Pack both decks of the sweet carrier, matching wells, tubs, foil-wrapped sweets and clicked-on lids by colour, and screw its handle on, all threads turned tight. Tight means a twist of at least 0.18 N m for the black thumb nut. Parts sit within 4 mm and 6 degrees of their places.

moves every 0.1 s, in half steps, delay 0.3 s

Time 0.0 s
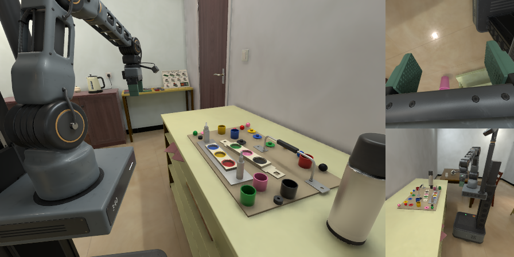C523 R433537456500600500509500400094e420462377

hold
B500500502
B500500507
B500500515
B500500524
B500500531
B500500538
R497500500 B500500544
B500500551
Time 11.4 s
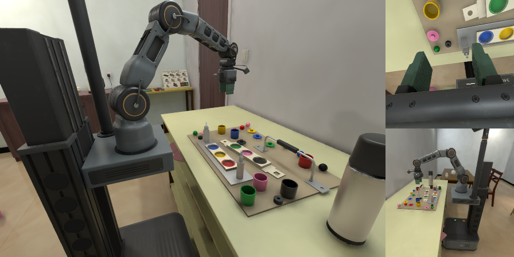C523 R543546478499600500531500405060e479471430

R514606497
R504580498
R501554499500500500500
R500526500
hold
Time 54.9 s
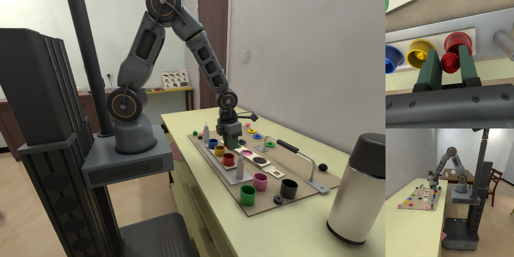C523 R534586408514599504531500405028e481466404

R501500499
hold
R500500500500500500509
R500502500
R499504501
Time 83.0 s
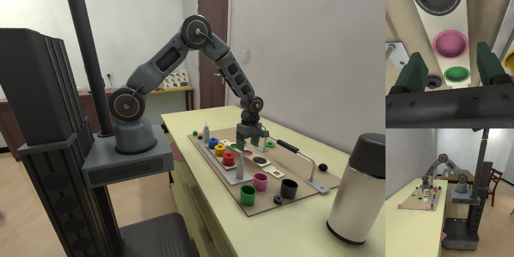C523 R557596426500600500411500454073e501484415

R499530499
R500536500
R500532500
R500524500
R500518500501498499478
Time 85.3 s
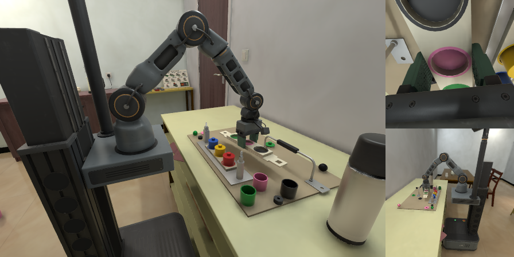C523 R556589425501600501412501453057e499481414

R488460483499426501500
R488462481499424501500
R487464479500424500500
R484468476500424500500
R479472475500424500500
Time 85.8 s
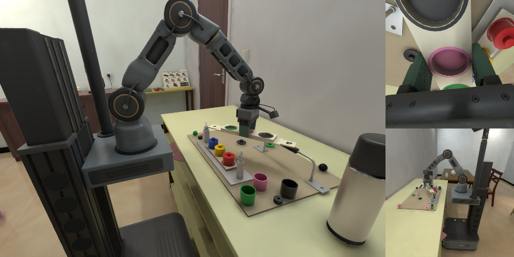C523 R553576421500600500444500417057e490473411

R477474475500424500500
R471478475500422500500
R467482477499422499500
R463490484500424500500
R459494494500424500500
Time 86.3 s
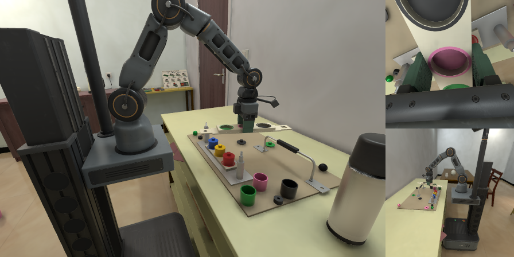C523 R548568415500600501511501401057e482467408

R459498505499424501500
R461500512499424501500
R462504519500422500500
R464504524500424500500
R465506528500424500500
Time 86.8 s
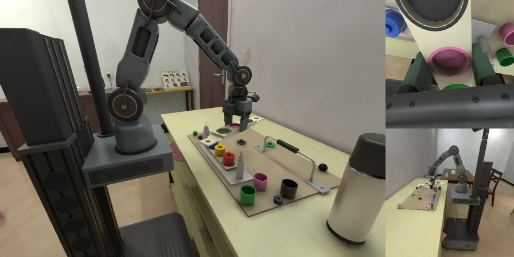C523 R538567413500600500573500431057e474463406

R470508529500424500500
R471512528500424500500
R475518526500428500500
R484524517500444500500
R492528509500464500500
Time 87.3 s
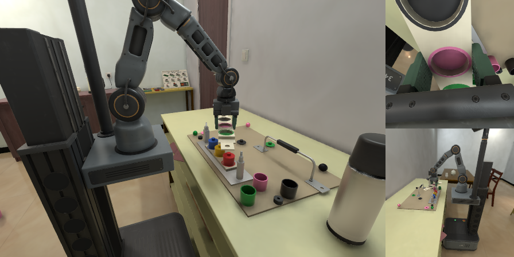C523 R529569420500600500600500494057e469461408

R496518502500482500500
R500506500
hold
hold
hold
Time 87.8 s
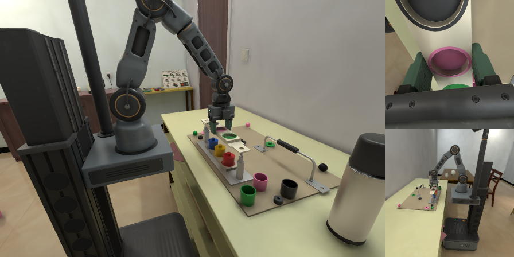C523 R526574423501600500595500531057e470462410

R500500500
R500504500
R500508500
R499510499
R499510499
R500508500
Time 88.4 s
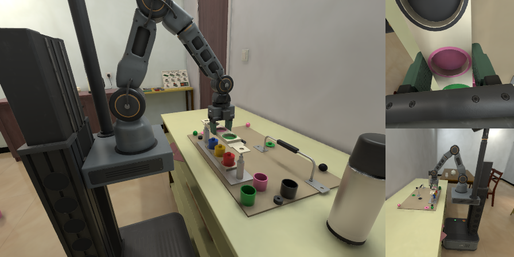C523 R526575423501600500595499531057e471462410

R500508500
R500508500
R500510500
R500510500
R500510500
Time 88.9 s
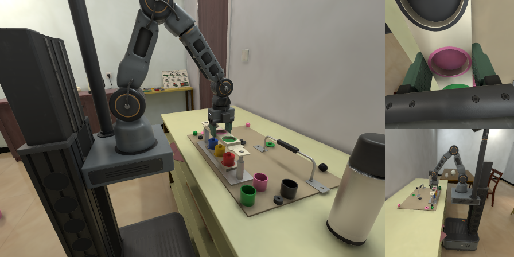C523 R526578423501600500595499531057e473463410

R500508500
R500508500
R500508500
R500510500
R500510500
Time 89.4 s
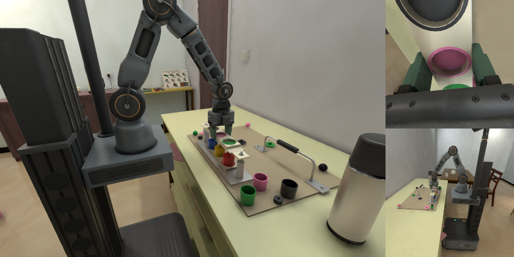C523 R526580423501600500595500531057e475464411

R500508500
R500508500
R500510500
R500510500
R500508500
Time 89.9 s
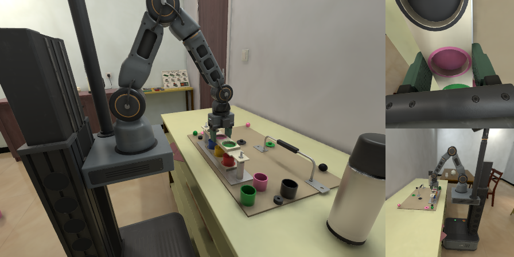C523 R526583423501600500595499531057e477465411

R499506499500500500510
hold
R500500500
hold
R500500500
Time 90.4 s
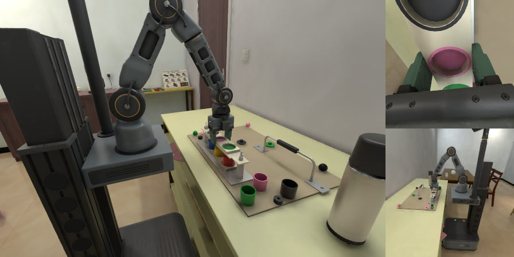C523 R526586423501600500595500531057e479466412

hold
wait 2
R500486500
R501470499500500500493
R507460493500506500500
R515462481500514500500
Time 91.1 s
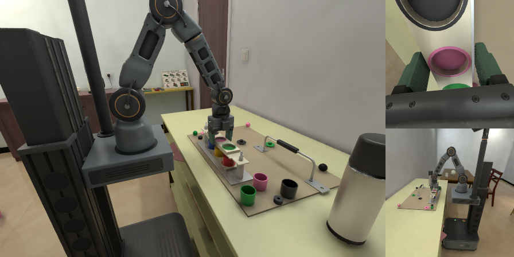C523 R526585423501600500595500531067e479466412

R534468458500532500500
R552472436500548500500
R563482422501560501500
R565488416500570500500
R564494418499574501500
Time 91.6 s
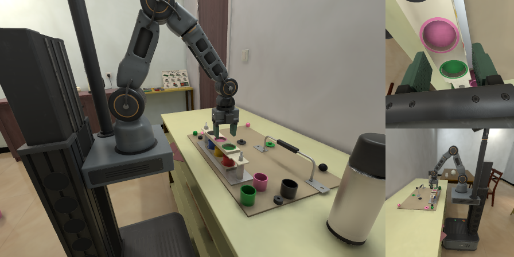C523 R531576417501600500599499515060e475463409

R561498423499576501500
R560500425500576500500
R561502423499574499500
R563506419499574499500
R567512417499574499500
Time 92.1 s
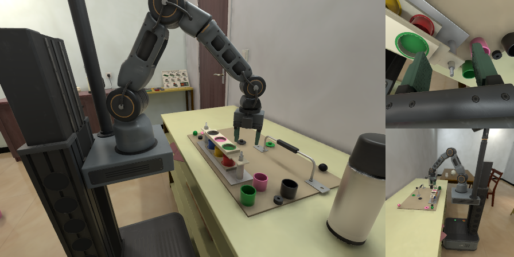C523 R547574396499600501588501452060e483468401

R568520413500568500500
R567530415500558500500
R556546429499536499500
R542558449499514499500
R523554472
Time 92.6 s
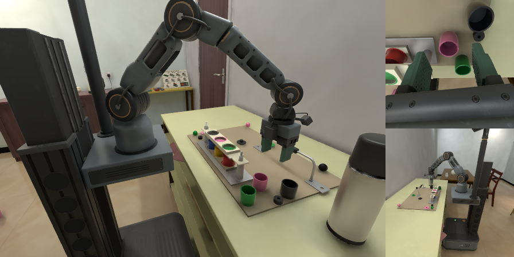C523 R564577374500600501541501409060e495478391

R508542491
R500522500
hold
hold
hold
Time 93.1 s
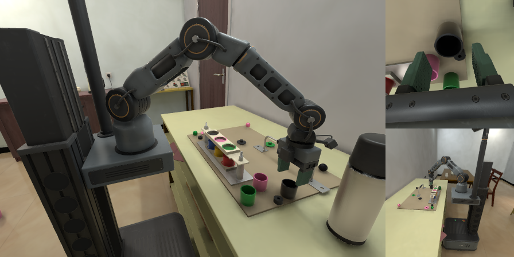C523 R572589364500600500531501405060e505491384

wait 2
R501518501
R500534503
R500542503
R500536500
R500528500
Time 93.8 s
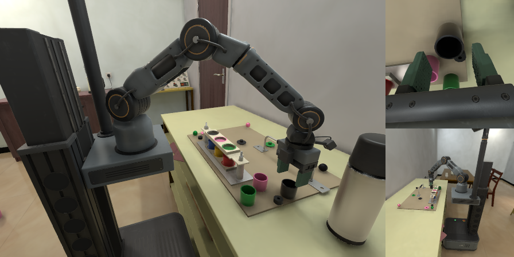C523 R572590365500600500531500405060e506492384

R500520500500500500497
R500510500
R500504500
hold
R500500500500500500497
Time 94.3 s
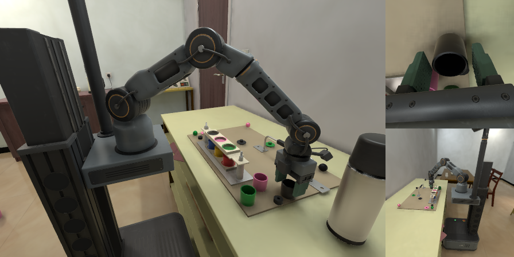C523 R572599365500600500531500405060e508497383

hold
R500500500500500500497
hold
R500500500500500500497
hold
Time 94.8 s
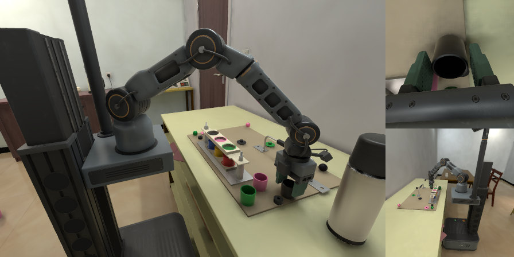C523 R572599365500600500531500405054e509497383

R500500500500500500497
hold
R500498500500500500497
R500482500
R499462501
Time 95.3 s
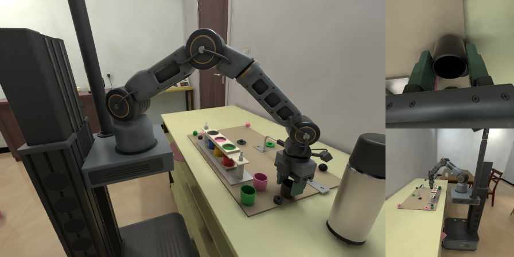C523 R572600365500600500531500405046e509497383

R496432507
R489410517
R478402535
R465408552
R453424571
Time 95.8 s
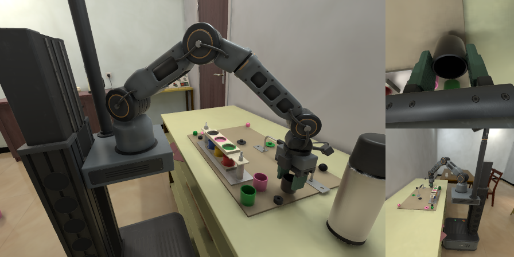C523 R572592365500600500531500405046e506492384

R444442582
R439462591
R435476595
R432488598
R433494597
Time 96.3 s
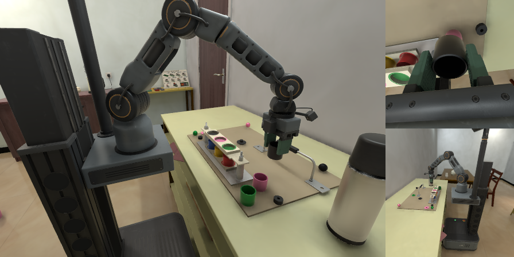C523 R562570380501600500531500405046e492475393

R433500597
R432502598
R432502598
R434502600
R434506600
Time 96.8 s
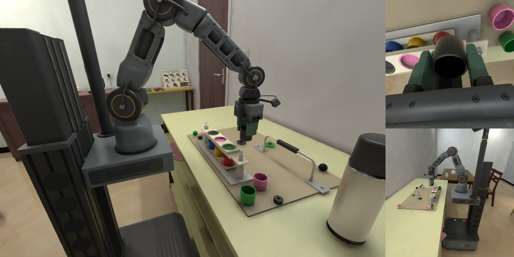C523 R545567405500600500531500405046e478465404

R433510597
R440516587
R451524572
R470530546
R486532520
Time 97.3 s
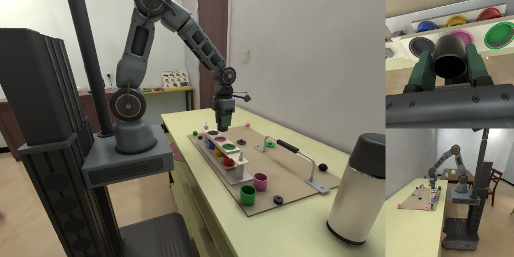C523 R527568431500600500531500405046e468461411

R496522504
hold
R500500500500500500500
hold
hold
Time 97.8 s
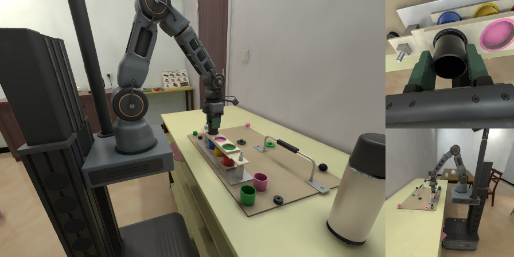C523 R520575441500600500531500405046e469462416

R500502500
R500506497
R500508497
R499510499
R500510500
R500512500
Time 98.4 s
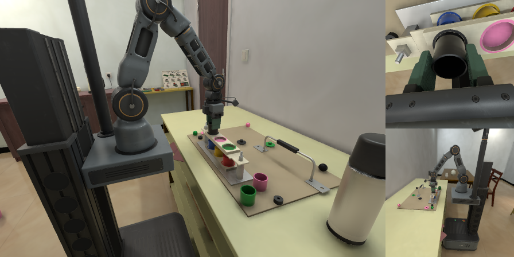C523 R520576441500600500531500405046e470462416

R500510500
R500510500500500500509
R500506500
hold
R500500500
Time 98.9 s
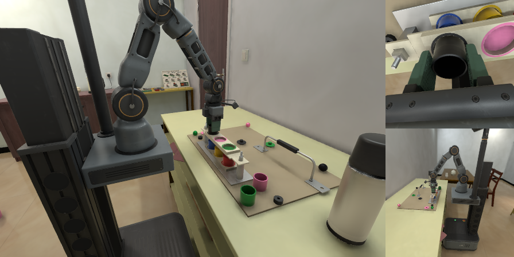C523 R520578441500600500531500405046e471463417

hold
hold
R500484500
R500468500500500500505
R501460496500502500500
R507462487
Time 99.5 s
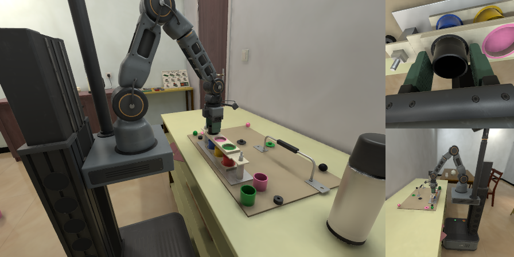C523 R520579441500600500531500405055e472464417

R519468466500506500500
R529476440500510500500
R541484415500518500500
R549488401500522500500
R552494392500526500500
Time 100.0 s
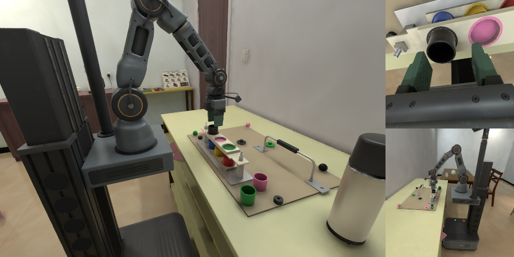C523 R522569436500600500528500404060e467461413

R552498390499528501500
R553502391499530501500
R553504391499530499500
R552512392499530499500
R551522394499528499500
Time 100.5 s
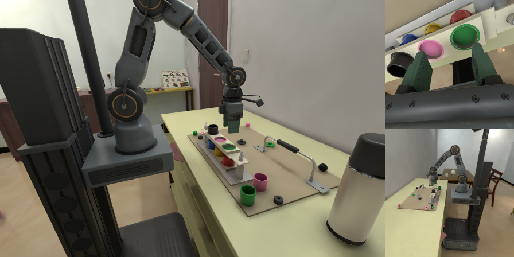C523 R535567409500600501506501400060e471462406

R551540400499522501500
R545556408497518500500
R533572430499512499500
R520578456
R511568480
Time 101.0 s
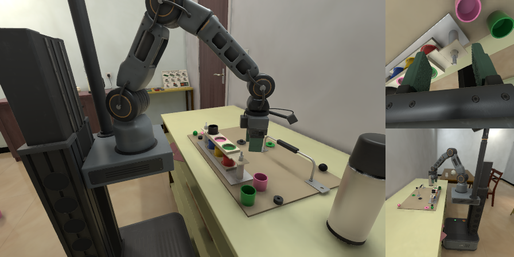C523 R548573382499600501483501402060e483468396

R505548494
R500524500
hold
hold
hold
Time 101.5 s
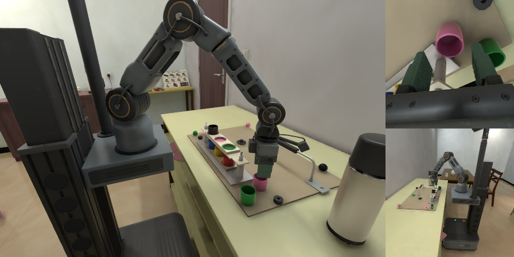C523 R552589374500600501479501402060e495478389

R501518501
R501534501
R499542501
R500536500
R500528500
R501520501500500500497
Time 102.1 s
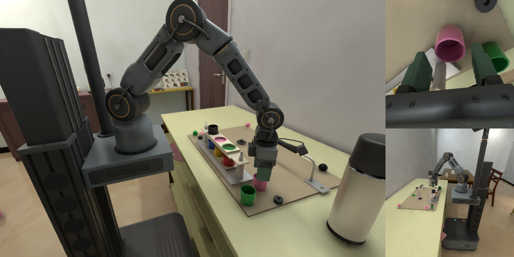C523 R552593374500600500479500402060e497481388

R499512501
hold
R500500500500500500497
hold
R501500499500500500497
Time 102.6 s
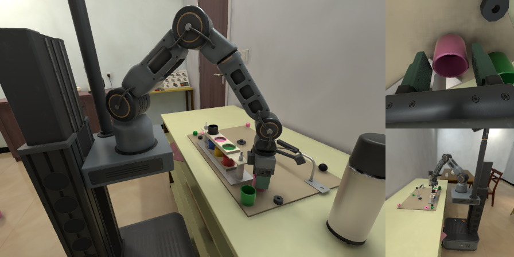C523 R552599374500600500479500402057e501484388

hold
R500500500500500500497
hold
R500500500500500500497
R500500500
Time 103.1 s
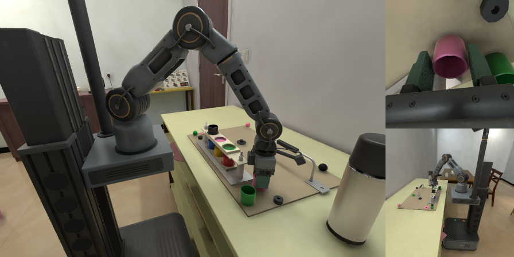C523 R553600374500600500479500402051e501485387

R500500500500500500497
R500496500
R500480500500498500500
R500456503500496500500
R506424514500490500500
R516402529500484500500
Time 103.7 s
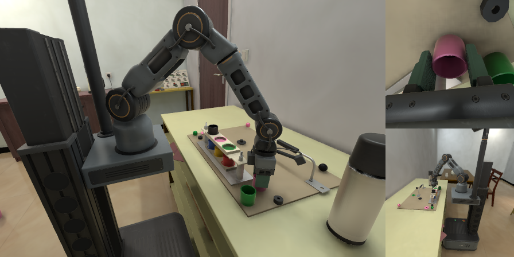C523 R552599374500600500479500402045e501484387

R524398553500476500500
R522408576499472501500
R500428591499468501500
R469446597500468500500
R435468590500468500500
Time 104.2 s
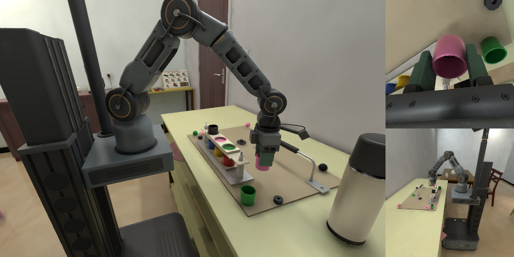C523 R555580380500600500491500400045e492475393

R410486580500470500500
R400498579501472501500
R402506581501476501500
R417516582501484501500
R437524575
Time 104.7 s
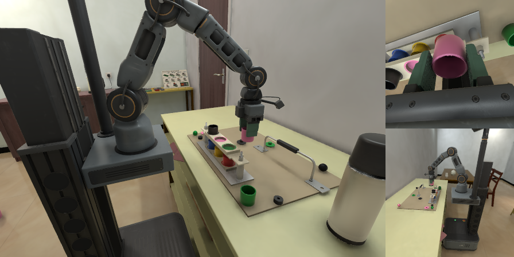C523 R545567404500600499519499402045e479465403

R463532551
R484536523
R495526506
hold
hold
